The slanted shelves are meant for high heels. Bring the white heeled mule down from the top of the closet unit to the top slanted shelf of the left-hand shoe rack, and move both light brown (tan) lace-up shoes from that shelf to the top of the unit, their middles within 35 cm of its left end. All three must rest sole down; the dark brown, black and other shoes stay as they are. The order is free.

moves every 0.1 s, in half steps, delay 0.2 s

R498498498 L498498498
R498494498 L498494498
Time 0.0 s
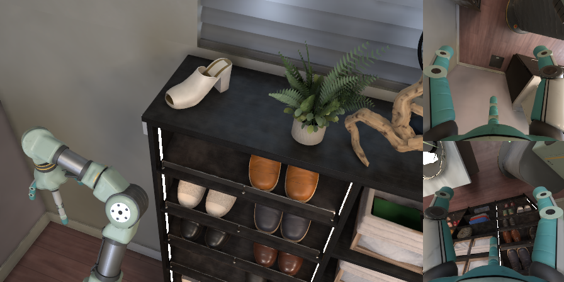C545 R530752299500600500460500592142t500418647i571541647m429541647e517727239 L399752438500600500540500409142t500582647i571459647m429459647e455720409

R498482498e502484502 L498482498e502486500
R496466498e502468502 L496466498e502468500
R496448498e500452502 L496448498e500452500
R496436498e494442506 L496438498e496446496
R498440498e496444506 L498440498e498448496
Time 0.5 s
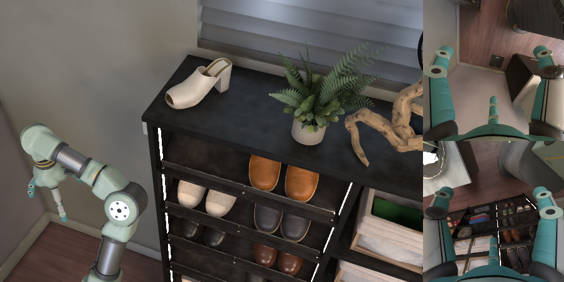C545 R530748299500600500460500592142t500418647i571541647m429541647e516725239 L399748438500600500540500409142t500582647i571459647m429459647e455718408

R498446498e500450504 L498446498e502450498
R498454498e504454500 L498452498e506454502
R500452498e504452500 L498452498e504454502
R500450498e502452502 L498450498e504452502
R498450498e504452500 L498452498e504454502
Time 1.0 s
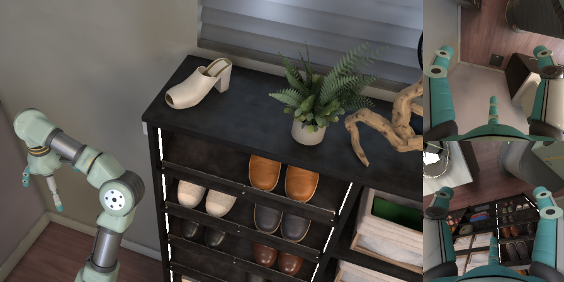C545 R530735299500600500460500592142t500418647i571541647m429541647e515712240 L399735438500600500540500409142t500582647i571459647m429459647e454705407

R496450498e504452500 L498452498e504454502
R496458498e508456499 L496458498e508456505
R498470498e514466497 L496468498e511464509
R498486498 L498484500
hold
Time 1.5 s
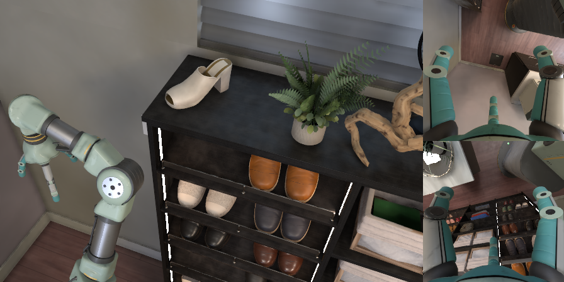C545 R530724299500600500460500592142t500418647i571541647m429541647e515701240 L399725438500600500540500409142t500582647i571459647m429459647e455694408

hold
hold
hold
hold
L504492504504508506500t500495500i496503500m504503500
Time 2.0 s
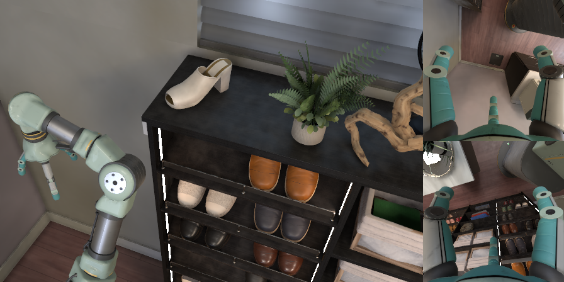C545 R530724299500600500460500592142t500418647i571541647m429541647e517699239 L399724438500600500540500409142t500582647i571459647m429459647e456692409

L513486515505520514500
L526476530510534529500t500495500i496502500m504502500
L535470541513546539500t500497500i496502500m504502500
L542462549517558547500t500497500
L546460554518564551500t500499500i499500500m501500500e584540478
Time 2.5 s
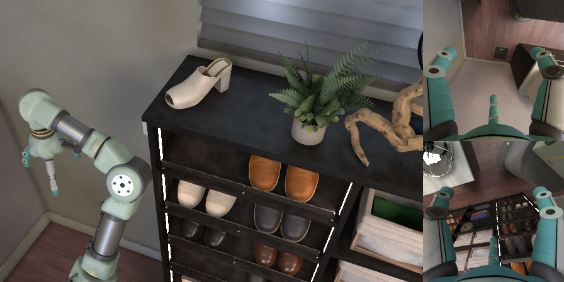C545 R529724299500600500460500592142t500418647i571541647m429541647e517699239 L401722442489599505526508404137t500576647i566462647m434462647e460694409

R496496498 L548458558518566553500t500494501i491505502m509505502e582540472
L548458558518566553500t500499500i499500500m501500500
L546456558518568553500t500495501i492505501m508505501
L546456558520568554500t500502500i503498499m497498499
L548458560520568554500t500502499
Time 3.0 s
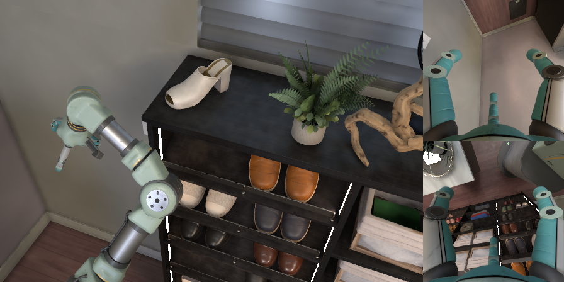C545 R530724299500600500460500592142t500418647i571541647m429541647e516699239 L412712456459585532470520407125t500572647i560465648m440465648e479703404

L550458560520566556500t500502499
L550458558518566555500
L548458556518566555500e530514448
L548460554520568556500
L548460554520568554500
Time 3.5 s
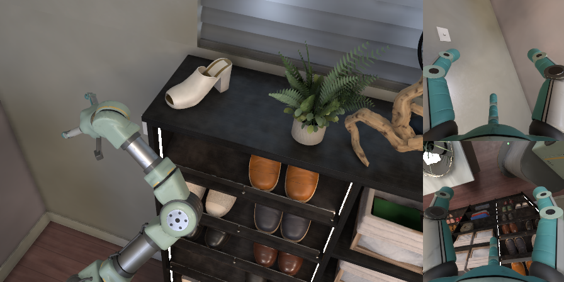C545 R530724299500600500460500592142t500418647i571541647m429541647e516699239 L424702471454558567420506440129t500573647i562464647m438464647e491710396

L550460550520566556500
L550460550520566556500
L555462546520566556500
L557464544522566556500
L559468538522566556500
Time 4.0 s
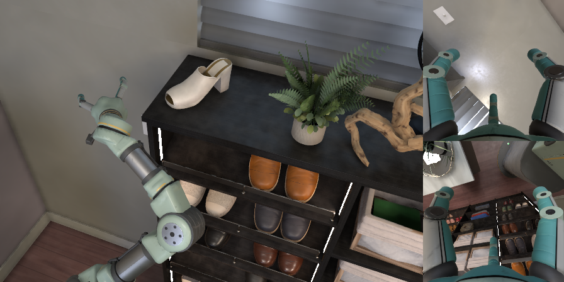C545 R530724299500600500460500592142t500418647i571541647m429541647e516699239 L437693484479530593405472487129t500573647i563464647m437464647e491707383

L560472533522566556500
L562474527524564558500
L566478525526564558500
L569482521526566556500
L569486519526566556500e426460529
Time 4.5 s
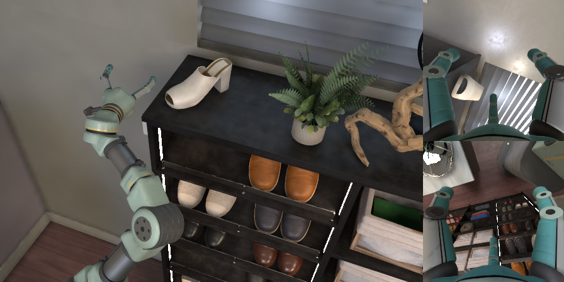C545 R530724299500600500460500592142t500418647i571541647m429541647e516699239 L453686492520513597430432523129t500573647i563464647m437464647e479696378

L569492515528566556500
L569496511528564554500e444480552
L568500509528562552500e455490561
L566504507525558548500
L556506506523550540500
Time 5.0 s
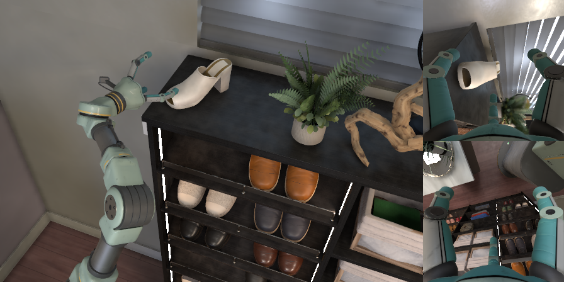C545 R530723299500600500460500592142t500418647i571541647m429541647e516699239 L471684495561512578481406529129t500573647i563464647m437464647e463688385

L544506503518540531500e482506553
L530504500514528523500e495510542
L518500497509520515500e500508530
L508498497e497504516
L502498496502504502500
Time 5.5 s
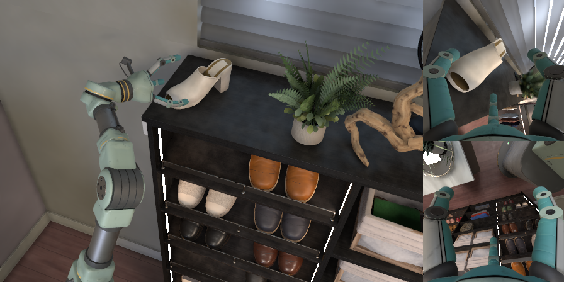C545 R530723299500600500460500592142t500418647i571541647m429541647e516699239 L483686496579522557516402515129t500573647i563464647m437464647e457688397

hold
hold
hold
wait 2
L496496498
L494494498
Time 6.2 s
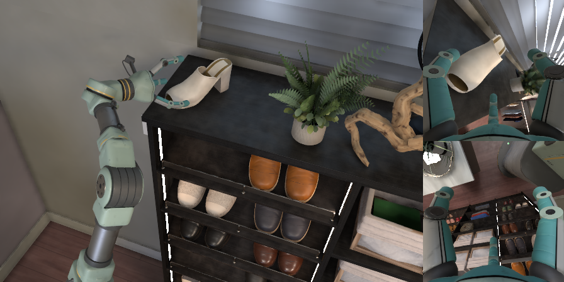C545 R530723299500600500460500592142t500418647i571541647m429541647e516699239 L484686496581522555518403513129t500573647i563464647m437464647e456688398

hold
hold
hold
L513502509t500495500i498502500m502502500
L532504522t500487500i491506500m509506500
L557510540
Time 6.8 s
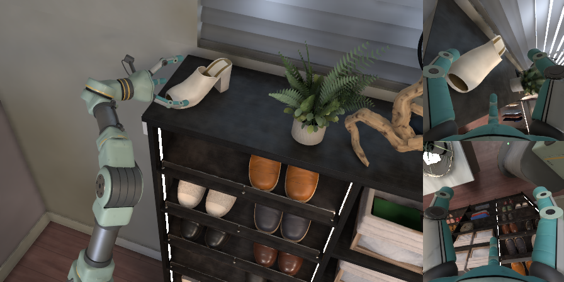C545 R530723299500600500460500592142t500418647i571541647m429541647e516699239 L484686496581522555518402513129t500573647i563464647m437464647e456688398

L574514552t500497500i500499500m500499500
L584516556t500498501i493504501m507504501
L580516556t500505500i498501500m502501500
L569512549t500500499i498501499
L555508540t500499499m498499499
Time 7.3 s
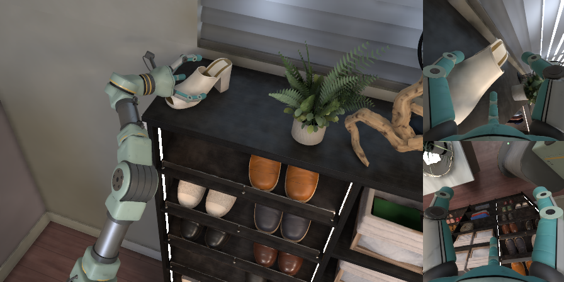C545 R530724299500600500460500592142t500418647i571541647m429541647e516699239 L499689507581523555519403513109t500562647i554469648m446469648e463694407

L540504527t500488500i488507500m512507500
L529502516t500497500i498501500m501501499
L516500507t500492500i490506500m510506500
Lt500504500i505497499m495497499
L500498498
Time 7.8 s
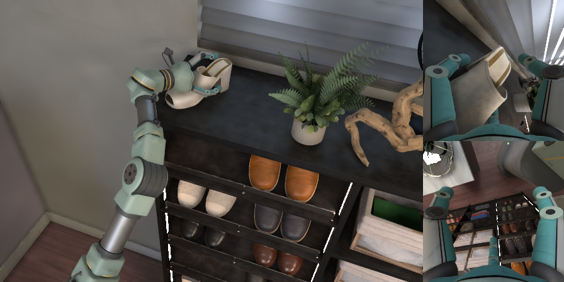C545 R530723299500600500460500592142t500418647i571541647m429541647e516699239 L511691515581523555518403513096t500557647i548472647m452472647e467702416

hold
hold
Lt500493500i496503500m504502500
Lt500485500i489507500m511506500
Li489506500m511506500
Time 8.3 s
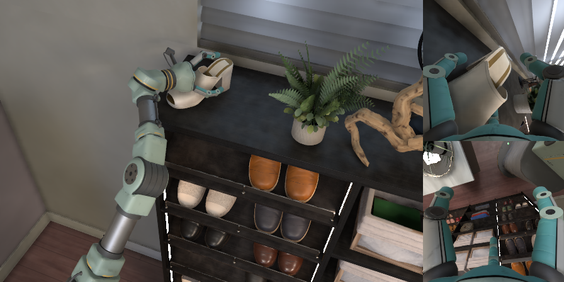C545 R530723299500600500460500592142t500418647i571541647m429541647e516699239 L511692515581522555518403513104t500560647i552470646m448470646e468702417

Lt500493500i489506500m511506500
Lt500498500i489506500m511506500
Lt500492500i490506500m510506500
Lt500489500i490506500m510506500
Lt500488500i501500500m498499500
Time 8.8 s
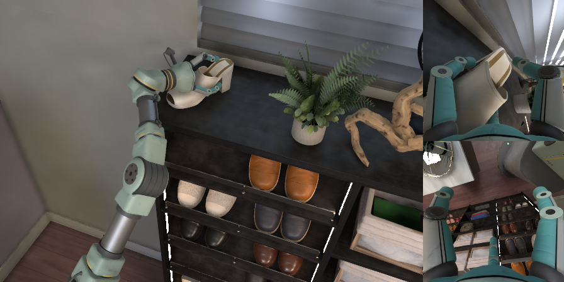C545 R530723299500600500460500592142t500418647i571541647m429541647e516699239 L511692515581523555519403513071t500546647i536479646m463479646e468702417

Lt500487500
Lt500487500
Lt500487500
Lt500487500
Lt500492500i499500500m501501500
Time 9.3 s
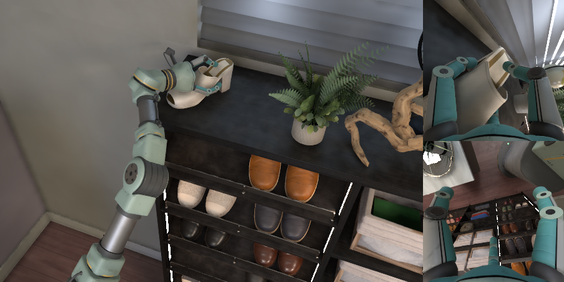C545 R530723299500600500460500592142t500418647i571541647m429541647e516699239 L511692515581523555519403513058t500526647i536479647m462478647e468702417

Lt500497497i491505498m509505498
Lt500492493i480511494m520512494
Lt500485489i471517488m529517489
Lt500486491i472515488m527515489
hold
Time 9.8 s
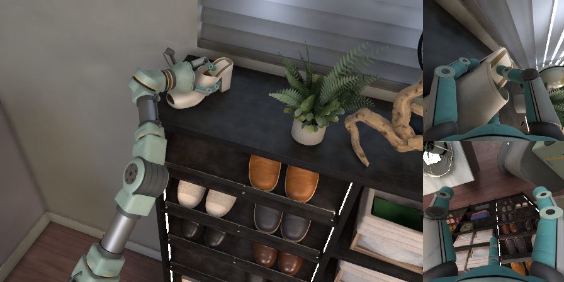C545 R530723299500600500460500592142t500418647i571541647m429541647e516699239 L511692515580523555519403513041t500514643i531483645m468482645e468702417

L498492496t500488493i475514489m523513491
L497476492
L493460487
L491456483t500489494
L493462485
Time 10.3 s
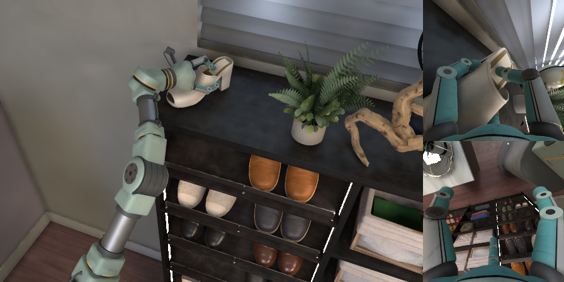C545 R530723299500600500460500592142t500418647i571541647m429541647e516699239 L511690515581522555518403513037t500512642i529484645m470483644e467702417

L495474490
hold
hold
Li476515489m522512492
hold
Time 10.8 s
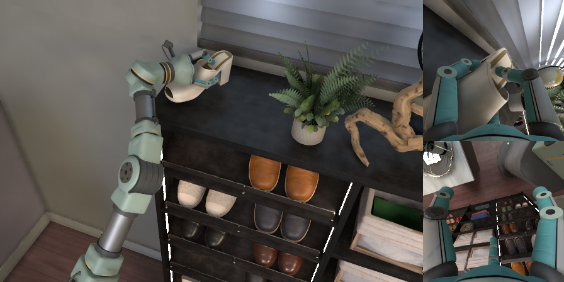C545 R530723299500600500460500592142t500418647i571541647m429541647e516699239 L511684513581522555518403513037t500512642i529484645m471484644e465701418

hold
hold
L496494494500500502500
L495492492
hold
hold
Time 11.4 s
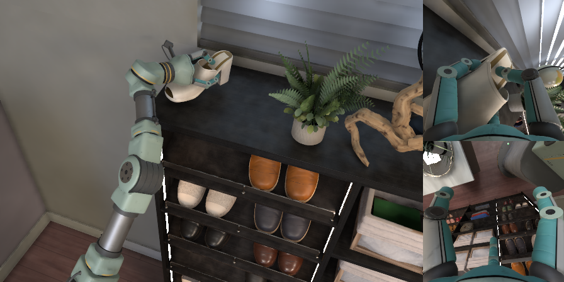C545 R530723299500600500460500592142t500418647i571541647m429541647e516699239 L511684513581522555518403513037t500512642i529484645m471484644e465701418

hold
hold
Li477515488m521513492
Le519518509
Le529532518
Le530536522
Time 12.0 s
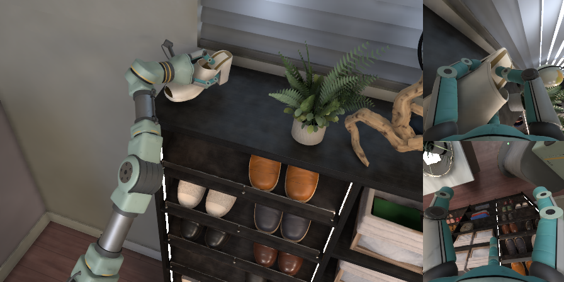C545 R530723299500600500460500592142t500418647i571541647m429541647e516699239 L510684513580523555519403513037t500512642i529485645m471484644e465701417

Le524536524
Le522536524
Le520536526
Le516538527
Le512538529
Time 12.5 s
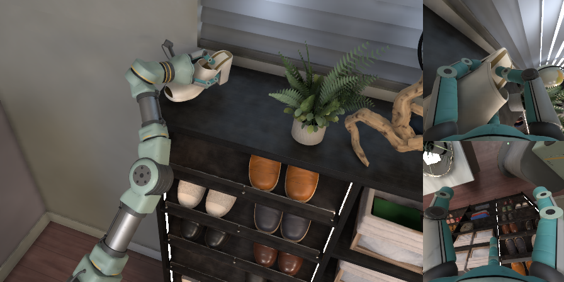C545 R530723299500600500460500592142t500418647i571541647m429541647e516699239 L510684513580523555519403513037t500512642i529485645m471484644e470707422

L493496491500498500500e512532523
L478494478498496500500
L457490461496494502500
L434484439494490504500t500489495i477516489m521514493e523484460
L415482424494486506500e522474449
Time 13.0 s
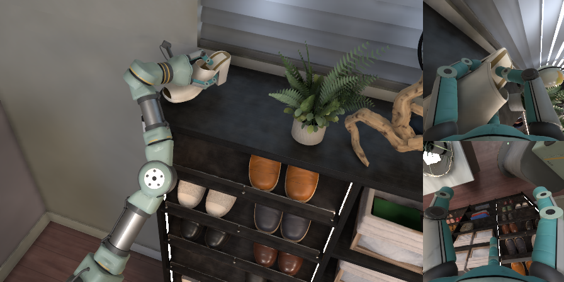C545 R530723300500600500460500592142t500418647i571541647m429541647e516699239 L508684512579523556519403514037t500512642i529485645m471484644e474714426

L406482415494484506500e518468441
L400486410492482505500
L400486410492480503500
L402488411492478503500
L404492413492476503500m521515491
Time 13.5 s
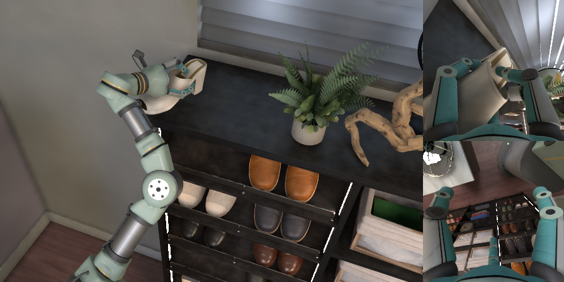C545 R530723299500600500460500592142t500418647i571541647m429541647e516699239 L489681495571528564519404521037t500513642i529485645m471484644e478708415

L404496411492474503500
L404500409492470501500
L409508407494466502500
L416524412496462500500e532508442
L430544421498458498500e551530458
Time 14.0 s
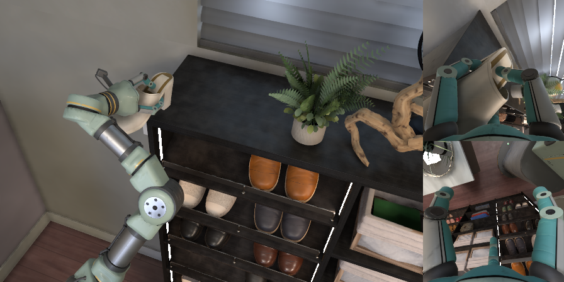C545 R530723299500600500460500592142t500418647i571541647m429541647e516699239 L467681475557532576515406530037t500513642i529485645m471484644e479700397

L450568438498458498500e570556477
L473590454500458496500
L496610470502460496500
L518618479506464496500
L535620485506468498500
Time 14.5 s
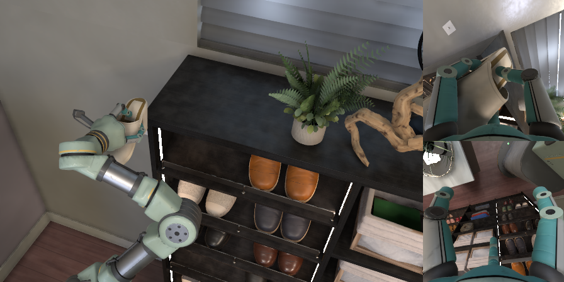C545 R530724299500600500460500592142t500418647i571541647m429541647e516699239 L454695460531531590501405532037t500513642i529485645m471484644e491707388

L549616488508474501500
L561608494508480501500
L572598505508484499500
L579586522508488499500
L581572538508490501500e496700556
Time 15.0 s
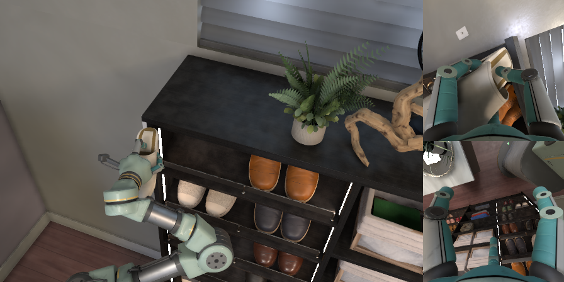C545 R530724299500600500460500592142t500418647i571541647m429541647e516699239 L464721457510524597494403525037t500513642i529485645m471484644e512743391

L576554554506494500500i477516488m520515491
L568538561506496500500e465632564
L559526567506498500500e459600561
L555518568506500500500e453582567
L553510572506500500500
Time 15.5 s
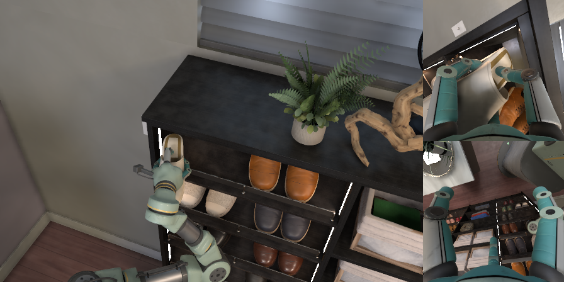C545 R530724299500600500460500592142t500418647i571541647m429541647e516699239 L482735468503518598492402518036t500513642i529485645m471484644e511784402

L551506574506502500500
L548502578
L546498580504502500500
L544492579506502500500
L544488577506502500500
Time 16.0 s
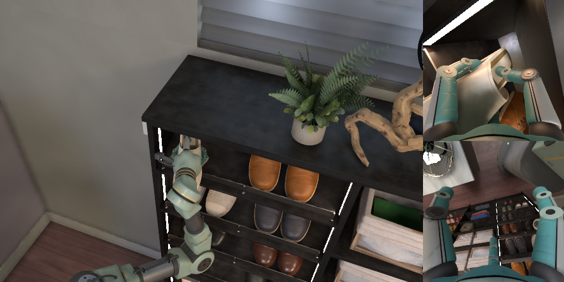C545 R530723299500600500460500592142t500418647i571541647m429541647e516699239 L495738485503514599493401514036t500513642i529485645m471485644e500798418

L542482577508504499500
L541480575508504499500
L535482571508504499500
L530486560510502499500i478516488m519515492
L519496540512502499500
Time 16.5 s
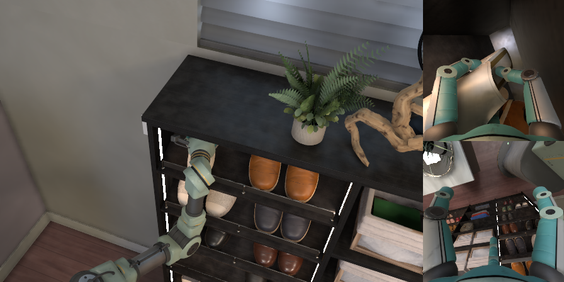C545 R530723299500600500460500592142t500418647i571541647m429541647e516699239 L506736504505509599493401509036t500513642i529485645m471485644e489798432

L509506519512502497500
L500512500512502497500
L496514494512500495500
L495514492510500495500
L497512492508500497500
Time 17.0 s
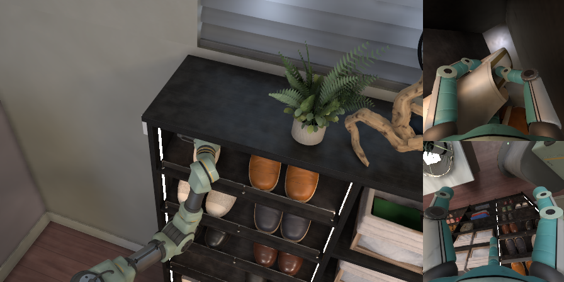C545 R530723299500600500460500592142t500418647i571541647m429541647e516699239 L510738511506500600492400501036t500513642i529485645m471485644e483801436

hold
hold
hold
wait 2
L498498500
hold
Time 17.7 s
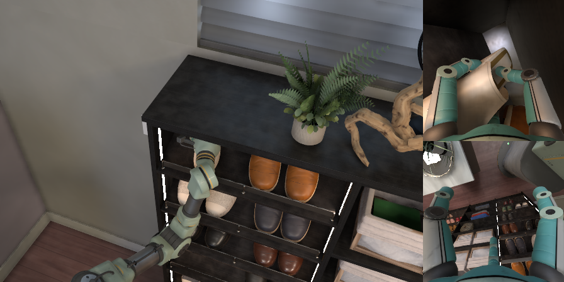C545 R530723299500600500460500592142t500418647i571541647m429541647e516699239 L510740510506496600490401496036t500513642i529485645m471485644e481806436

hold
L498498500
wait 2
Li478517488m519514492
Lt500493496i486511494m512509496
Lt500499500i497502500m502502500
Lt500501500i501500500m499500500
Lt500503500i502499500m499499500
Lt500504501i502499500m499499500
Lt500511502i505497500m496498500
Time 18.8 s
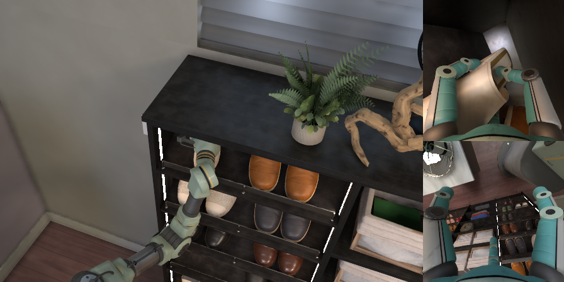C545 R530723299500600500460500592142t500418647i571541647m429541647e516699239 L510740510506497600490401497040t500513643i531484645m468483645e481805436

Lt500525503i514491501m486492501
L496498500504500498500t500530503i524485500m476486500
L498500500t500531502m474484500
Lt500520501i510494500m488492500
Lt500511500i500499500m500499500
